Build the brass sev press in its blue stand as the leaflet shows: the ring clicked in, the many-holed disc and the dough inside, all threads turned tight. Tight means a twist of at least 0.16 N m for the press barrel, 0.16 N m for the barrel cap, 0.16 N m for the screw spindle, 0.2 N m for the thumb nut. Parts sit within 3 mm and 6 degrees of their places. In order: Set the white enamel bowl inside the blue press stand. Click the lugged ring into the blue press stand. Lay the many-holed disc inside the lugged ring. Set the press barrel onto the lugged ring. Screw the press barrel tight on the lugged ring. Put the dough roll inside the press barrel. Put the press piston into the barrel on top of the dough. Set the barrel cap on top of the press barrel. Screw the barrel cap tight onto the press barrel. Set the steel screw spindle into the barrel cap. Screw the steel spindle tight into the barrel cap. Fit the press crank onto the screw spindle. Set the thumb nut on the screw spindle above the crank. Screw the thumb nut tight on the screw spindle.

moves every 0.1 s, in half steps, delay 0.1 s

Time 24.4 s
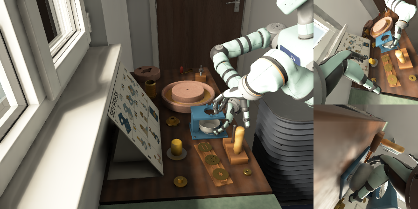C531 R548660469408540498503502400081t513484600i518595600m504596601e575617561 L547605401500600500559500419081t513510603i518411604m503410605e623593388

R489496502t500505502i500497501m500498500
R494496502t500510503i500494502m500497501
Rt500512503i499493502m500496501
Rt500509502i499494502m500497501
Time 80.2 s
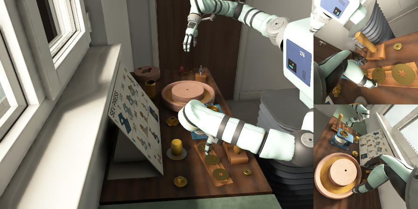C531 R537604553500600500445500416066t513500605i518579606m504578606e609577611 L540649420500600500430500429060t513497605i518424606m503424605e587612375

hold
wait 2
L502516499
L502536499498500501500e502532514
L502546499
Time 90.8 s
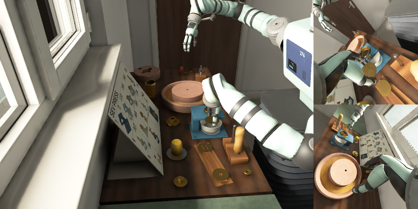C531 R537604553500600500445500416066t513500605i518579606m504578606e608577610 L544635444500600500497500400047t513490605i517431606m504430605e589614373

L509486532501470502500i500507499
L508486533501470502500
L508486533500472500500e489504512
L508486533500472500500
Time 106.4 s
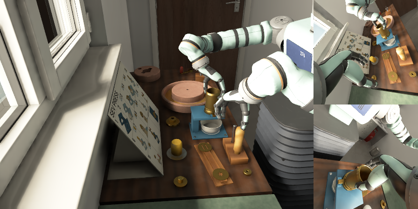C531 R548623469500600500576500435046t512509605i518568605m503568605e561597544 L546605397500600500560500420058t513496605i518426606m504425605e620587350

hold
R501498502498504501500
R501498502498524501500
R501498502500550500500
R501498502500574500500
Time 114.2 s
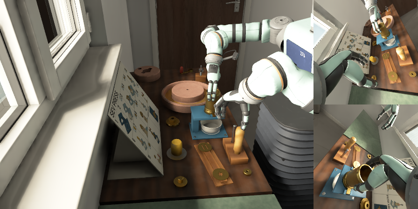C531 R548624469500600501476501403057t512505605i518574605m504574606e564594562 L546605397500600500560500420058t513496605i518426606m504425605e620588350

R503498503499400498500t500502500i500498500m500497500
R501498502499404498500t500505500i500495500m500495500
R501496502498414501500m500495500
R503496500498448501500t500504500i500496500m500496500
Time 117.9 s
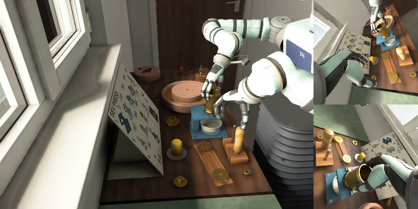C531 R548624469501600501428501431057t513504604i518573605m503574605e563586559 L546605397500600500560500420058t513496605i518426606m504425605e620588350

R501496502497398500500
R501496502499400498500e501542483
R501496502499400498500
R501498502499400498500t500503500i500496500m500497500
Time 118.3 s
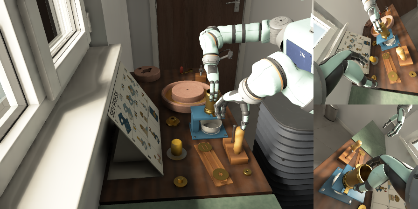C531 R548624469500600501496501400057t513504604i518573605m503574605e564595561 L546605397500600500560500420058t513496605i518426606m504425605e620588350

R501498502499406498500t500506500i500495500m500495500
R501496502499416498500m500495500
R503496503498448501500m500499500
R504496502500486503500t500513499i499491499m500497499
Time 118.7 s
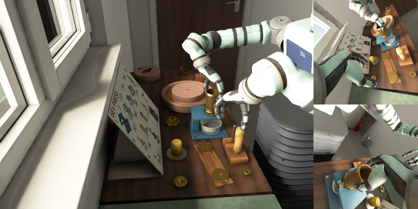C531 R548624469501600500561499421050t513508604i518571605m503570605e562597549 L546605397500600500560500420058t513496605i518426606m504425605e620587350

R503496503501524502500t501524496i499484498m500494498
R503498503502554499500t501525496i499484498m500493499
R503498503500578500500i499483498m500492499
R504498502500592500500t503519497i499486498m500493499
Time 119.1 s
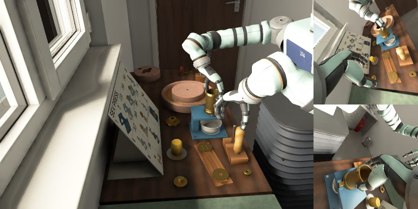C531 R548624469501600500551500414046t512510604i518569605m503569605e562597552 L546605397500600500560500420058t513496605i518426606m504425605e620587350

R503498500500600500500t503515498i500488499m501495500e508486549
R501498502500602500500t503511499i500491500m501496500
R501498502498600501500t502509499i500493500m500497500e502466517
R504498502498600501500t501508500m500498500
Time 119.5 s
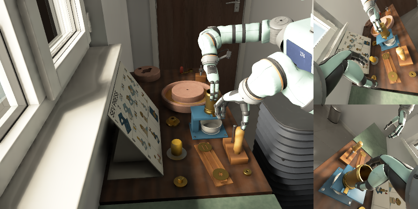C531 R548624469501600501481501402047t512510605i518569605m503569605e564593562 L546605397500600500560500420058t513496605i518426606m504425605e620588350

R503498500500600500500t501507500i499494500
R503498500500602500500
R503498500500602500500t502511499i499492499m500496499
R503498500501600502500t502515498i499489499m500495499
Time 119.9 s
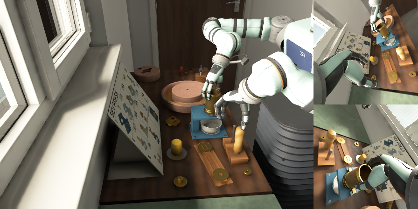C531 R548624469501600500419501442048t512509605i518569606m503569605e562582557 L546605397500600500560500420058t513496605i518426606m504425605e620588350

R503498500501596502500t502516498i500488499
R501496502501586502500t502512499i500492499m500497500
R501496502501552502500t501504500i500497500m500499500
R501496502501518502500t500499500i500501500m500501500
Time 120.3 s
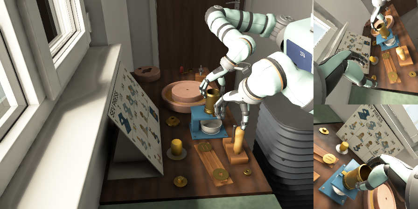C531 R548624469501600499400501508047t512510605i518569605m503569605e563566540 L546605397500600500560500420058t513496605i518426606m504425605e620588350

Rt501498500i500501500m500501500
Rt501498500i500502500m500502500
Rt501498500i500503500m500503500
Rt500497500m500503500
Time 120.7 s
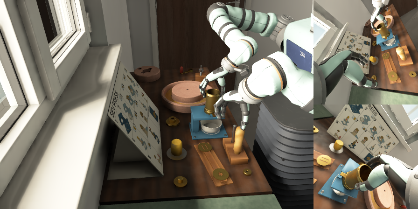C531 R548624469500600500401500516051t512507605i518571605m503570605e563563538 L546605397500600500560500420058t513496605i518426606m504425605e620588350

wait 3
Rt501500500
hold
hold
R504498502500474500500
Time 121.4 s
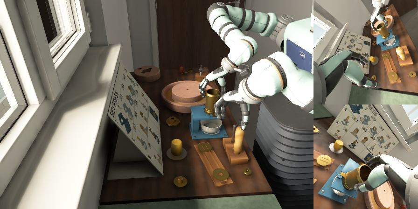C531 R548624469500600500401500516056t513505605i518573605m503573605e563563538 L546605397500600500560500420058t513496605i518426606m504425605e620588350

R504498502500446500500e486558554
R503498503499424498500
R501498504499408498500
R501498504498400501500
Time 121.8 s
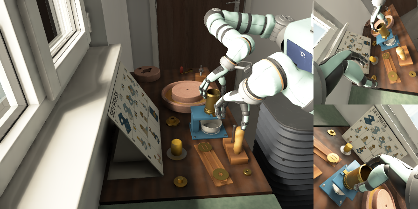C531 R548624468501600500402501480056t513505605i518573605m503573605e562573547 L546605397500600500560500420058t513496605i518426606m504425605e620588350

R503498503498400501500
R503498503497400500500
R501498504497400500500
R501498504497400500500e505548506
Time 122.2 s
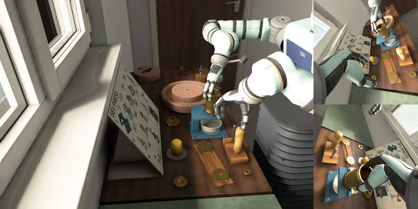C531 R548624469500600501442501419056t513505605i518573605m503573605e563588561 L546605397500600500560500420058t513496605i518426606m504425605e620588350

R501498502499400498500
R501498502499398498500
R501496502499400498500t500502500i500497500m501497500
R503496500499404498500t500504500i500495500m501495500
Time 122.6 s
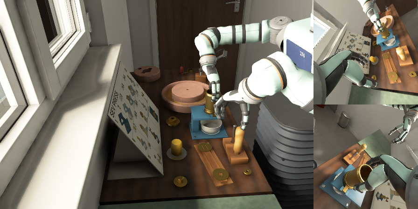C531 R548624469500600501515501401056t513505605i518573605m503573605e564596559 L546605397500600500560500420058t513496605i518426606m504425605e620588350

R503496500500414500500t500504500m500495500
R501496502500448500500t500504500i500501500m500501500
R503496503500488500500t500506500i499496500m500498500
R504498505500524500500t501519498i499487499m500494499
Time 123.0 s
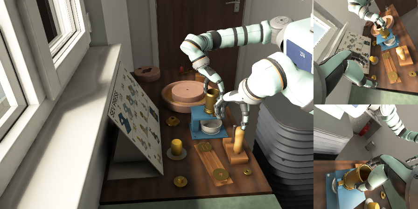C531 R548624469501600500567499426050t513508605i518571605m503570605e562595548 L546605397500600500560500420058t513496605i518426606m504425605e620587350

R504498505501552502500t502531493i499478496m500489498
R503498503501576502500t503531493e509508550
R503498500500594500500t504527494m500489498
R503498500500600500500t504521496i500484497m500491498
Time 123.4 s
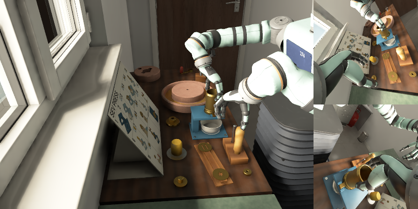C531 R548624469500600501538501407046t511511605i518569605m503569605e563596555 L546605397500600500560500420058t513496605i518426606m504425605e620587350

R501498502500602500500t503515498i500488499m500494499e506470534
R503498503498602501500t503511498i500491499m501495499
R504496502498600501500t502508499i499493500m500497500
R504496502500600500500t501506500i499495500
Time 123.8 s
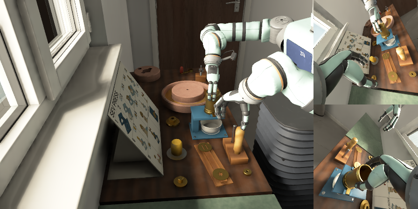C531 R548625469501600501463501407047t513510605i518569605m503568605e564590563 L546605397500600500560500420058t513496605i518426606m504425605e620587350

R503496500500600500500t501505500m500497500
R503498500500602503500
R503498500501600502500t502510499i500492499m500496499
R503496500501596502500t502512499i500491499m500495499
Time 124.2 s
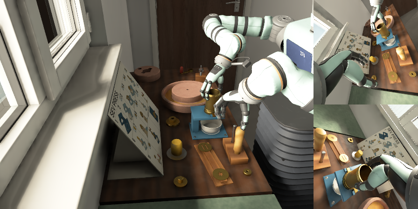C531 R548625469501600500409501458048t512509605i518569606m503569605e562577554 L546605397500600500560500420058t513496605i518426606m504425605e620587350

R503496500501586502500t502509499i500493499m500496499
R503496500501554502500t501503500i500498500m500499500
Rt500499500i500501500m500501500
Rt500498500i500502500m500502500
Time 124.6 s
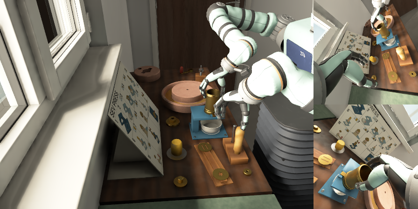C531 R548625469501600500401501515048t512509604i518569605m503569605e564563538 L546605397500600500560500420058t513496605i518426606m504425605e620587350

Rt501498500i500502500m500502500
Rt501497500i500503500m500502500
Rm500503500
hold
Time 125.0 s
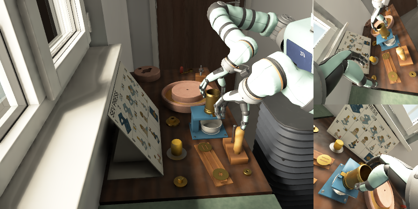C531 R548625468501600500401501516053t512507604i518572605m503571605e564562537 L546605397500600500560500420058t513496605i518426606m504425605e620587350

hold
hold
R503496503498496501500e495514510
R503496503498474501500
R503498503500448500500
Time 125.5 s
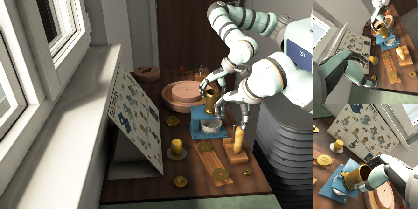C531 R548624468500600500401500515056t513505604i518573605m503573605e563563538 L546605397500600500560500420058t513496605i518426606m504425605e620588350

R503498503499424498500
R503498503499408498500
R501498504498400501500
R503498503498400501500
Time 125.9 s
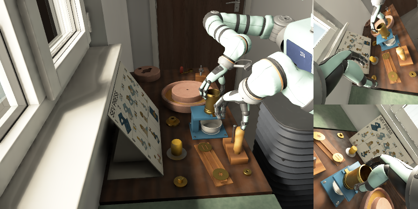C531 R548624468501600501407501463056t513505604i518573605m503573605e562576552 L546605397500600500560500420058t513496605i518426606m504425605e620588350

R503498503499400498500
R503498503499398498500
R500498503497398500500e505552509
R500498503497400500500
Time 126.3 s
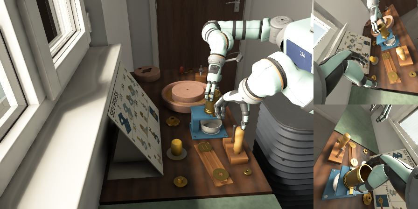C531 R548625469500600502459502409056t513505604i518573605m503573605e564589563 L546605397500600500560500420058t513496605i518426606m504425605e620588350

R501498502499400498500
R501496502499400498500t500503500i500497500m501497500
R501496502499406498500t500505500i500495500m501495500
R503496500499416498500t500505500i500495500
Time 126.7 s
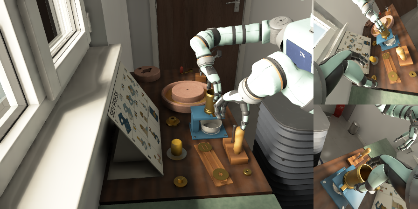C531 R548625469500600500533500406055t513505604i518573605m503573605e563596557 L546605397500600500560500420058t513496605i518426606m504425605e620588350

R504496502500448500500t500510500i499494500
R503498503501486502500t501521497i499487499m500495499
R503498503501524502500t502531493i499481497m500491498
R503498503500552500500t502527494i500483497m500492498
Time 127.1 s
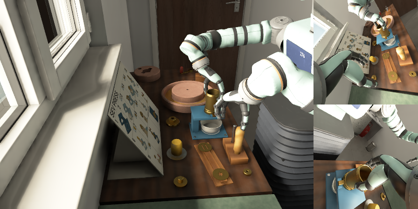C531 R548625469501600500567500425047t513510605i518569605m504569605e561595548 L546605397500600500560500420058t513496605i518426606m504425605e620588350

R504498502500576500500t502524495m500491498
R504498502501594502500t502519497i500486498m500493499e512496556
R504498502500600500500t502514498i499490499m500495500
R501498502498600501500t502510499i499493500m500497500
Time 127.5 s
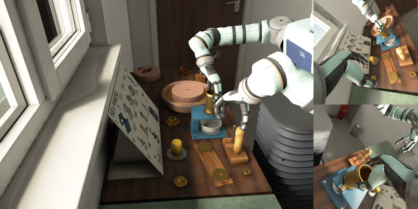C531 R548625469500600501519501402046t512511604i518569605m503569605e563595559 L546605397500600500560500420058t513496605i518426606m504425605e620588350

R501498502500600500500t503508499i499494500e501462513
R503498500500600500500t502506500i499495500m500498500
R503498500498602501500t502505500i500495500
R503498500498602501500t502507500i500494500m500497500
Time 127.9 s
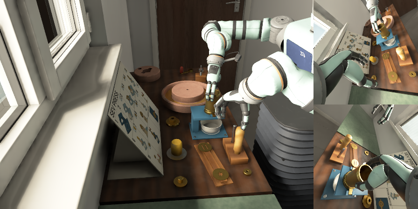C531 R548625469501600501447501415048t512510604i518570605m503569605e564586562 L546605397500600500560500420058t513496605i518426606m504425605e620588350

R503496500501600502500t502511499i500492499m500496499
R503496500503600500500t502514498i499491499m500495499
R501498502501596502500
R501496502501586502500t502510499i500493500m500497500
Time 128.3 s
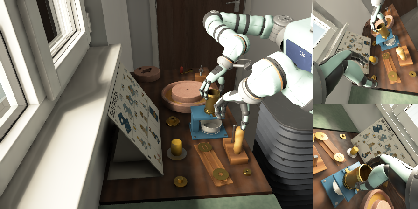C531 R548625469501600500403501476047t512510604i518569605m503569605e562572549 L546605397500600500560500420058t513496605i518426606m504425605e620588350

R501496502501552502500t500503500i500498500m500499500
R501496502501518502500t500499500i500501500m500501500
Rt500498500i500501500m500501500
Rt501498500i500502500m500502500
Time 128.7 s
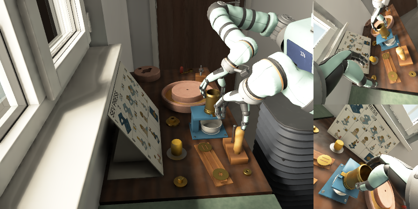C531 R548625468500600500401500516049t512509604i518570605m503570605e564562537 L546605397500600500560500420058t513496605i518426606m504425605e620588350

Rt501498500i500503500m500503500
Rt501497500i500503500m500503500
hold
hold
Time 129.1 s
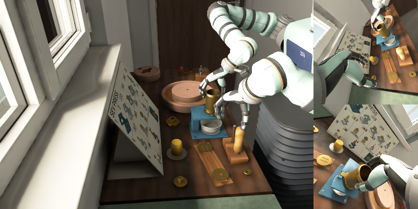C531 R548625468500600500401500516055t512506604i518573605m503573605e564562537 L546605397500600500560500420058t513496605i518426606m504425605e620588350

hold
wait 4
R503498503500474500500
R504498502500446500500
R503498503499422498500
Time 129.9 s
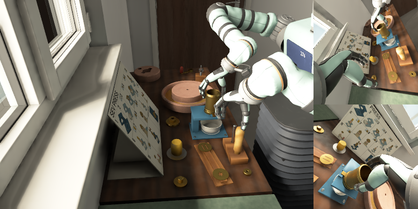C531 R548625468501600500400501502057t513505604i518574605m503573605e563564539 L546605397500600500560500420058t513496605i518426606m504425605e620588350

R503496503499408498500
R501496504498402501500
R503498503498400501500e508580570
R503498503497398500500
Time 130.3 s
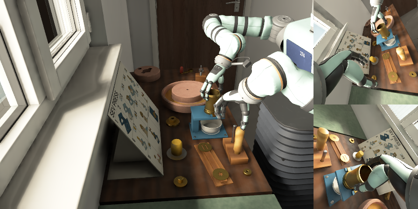C531 R548625469500600501421501438057t513505604i518574605m503573605e562579556 L546605397500600500560500420058t513496605i518426606m504425605e620588350

R501498504499400498500
R500498503497400500500
R501496502496400498500
R501496502499400498500e494538463
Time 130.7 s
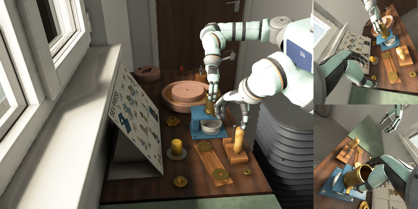C531 R548625469500600501486501401057t513505604i518574605m503573605e564590563 L546605397500600500560500420058t513496605i518426606m504425605e620588350

R501498502499400498500t500504500i500497500m500497500
R503498500499404498500t500506500i500495500m500495500
R503496500500414500500i500495500
R504496502500448500500t500505500m501499500
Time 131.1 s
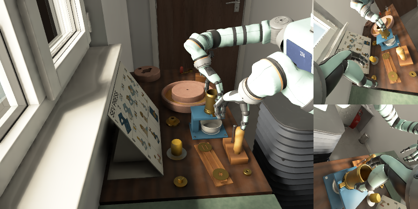C531 R548625469500600500555500417050t513508604i518571605m503570605e562596553 L546605397500600500560500420058t513496605i518426606m504425605e620588350

R503496503500486500500t501515498i500490499m501496499
R503496503501524502500t502526495i499484498m501493498
R503498503501554502500i499484498
R504498502500576500500t502523496i499484498m500491499
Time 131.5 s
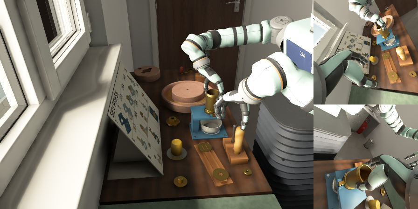C531 R548625469500600500557500418046t512511604i518569605m504569605e562595550 L546605397500600500560500420058t513496605i518426606m504425605e620587350

R504496502500592500500t502519497i500487498m500493499
R504498502500600500500t502515498i500490499m500495499
R504498502500602500500t502511499i500492500m500496500
R503498500500600500500t502508500i499494500m500497500e502462514
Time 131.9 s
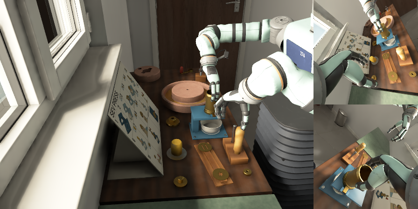C531 R548625469500600501491501400047t512510604i518569605m504569605e564592562 L546605397500600500560500420058t513496605i518426606m504425605e620588350

R503498500498600501500t503506500i499495500m500497500
R503496500498600501500t503506500i499496500
R503498500500602500500t503509500i500494500
R503498500500602500500t503512499i500492500m500496500
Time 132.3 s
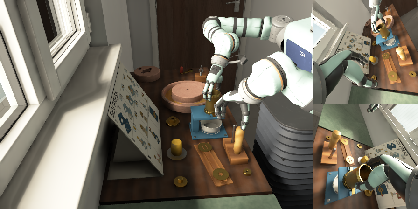C531 R548625469501600500425501434048t512509605i518570605m503569605e563582560 L546605397500600500560500420058t513496605i518426606m504425605e620587350

R503496500501600502500t502514498i500491499m500495499
R503498500501596502500t503514498i499490499
R500496500501586502500t502511499i499492499m500496499
R501496502501552502500t501503500i500498500m500499500
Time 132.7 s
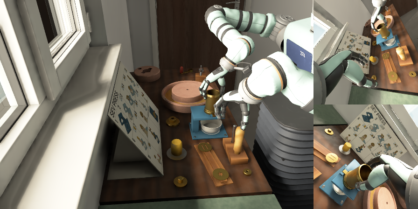C531 R548625469501600499400501501047t512510604i518570605m503569605e563567544 L546605397500600500560500420058t513496605i518426606m504425605e620587350

R501496502501518502500t500499500i500501500m500501500
Rt500499500i500502500m500502500
Rt501498500i500502500m500502500
Rt501498500i500503500m500503500
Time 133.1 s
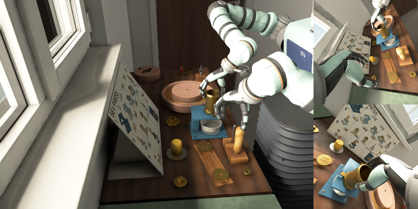C531 R548625469501600500401501516051t512508604i518571605m503571605e564562537 L546605397500600500560500420058t513496605i518426606m504425605e620587350

Rt501497500m500503500
Rt500498500i500501500
Rt500498500
hold
R503498503500496500500
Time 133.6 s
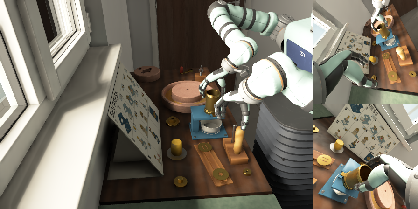C531 R548625468500600500401500516056t513505605i518573605m503574605e564562537 L546605397500600500560500420058t513496605i518426606m504425605e620587350

R504498502500474500500
R504496502500448500500
R503498503500424500500
R501498504500408500500
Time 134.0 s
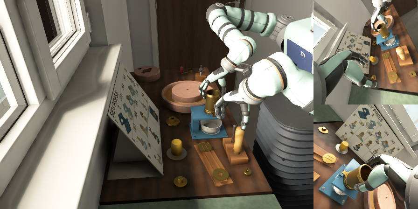C531 R548625468501600500400501496057t512505605i518573605m503574605e563566543 L546605397500600500560500420058t513496605i518426606m504425605e620587350

R501498504497402500500
R501498504497400500500
R503498503497400500500e509566553
R503496503497398500500
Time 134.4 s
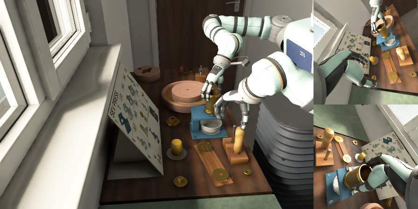C531 R548625469501600501428501431057t512505605i518573605m503574605e563581559 L546605397500600500560500420058t513496605i518426606m504425605e620588350

R500498503497398500500
R501496502499400498500
R501496502499400498500e494540463
R501496502499400498500t500503500i500497500m500497500
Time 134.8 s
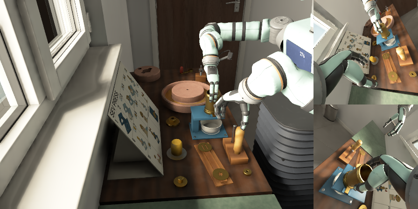C531 R548625469500600501495501400057t512505604i518573605m503574605e564591562 L546605397500600500560500420058t513496605i518426606m504425605e620588350

R503498500499404498500t500505500i500495500m500495500
R503498500500416500500i500495500
R501498502500448500500t500505500i500499500m501495500
R503498503t500507500i500495500m501498500
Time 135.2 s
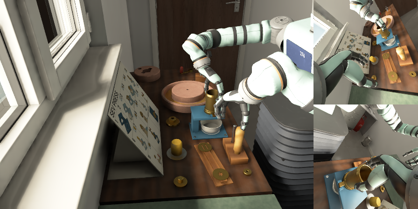C531 R548625469500600500561500421050t513508605i518571605m503570605e562595550 L546605397500600500560500420058t513496605i518426606m504425605e620588350

R504496505t501523496i500484498m501493499
R504496505500504500500t503538489i499474495m500488497
R503496503500526500500t504539488i499473494m500486497
R504496502501552502500t504536489i499474494m501485497
